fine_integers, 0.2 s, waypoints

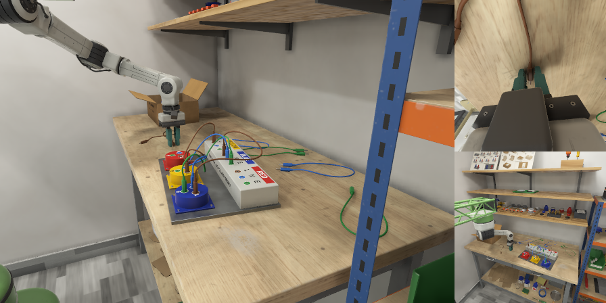R 757 152 12, 0 -1 -100, 98 20 0, 20. Base. Camera 647 -1038 387, 26 91 -33, 96 -27 -1
75725,15203,1218,19830,24301,-138,2046,0,0,0

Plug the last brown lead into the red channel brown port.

75838,15196,1183,19808,24274,-266,2074,-4,-5,0
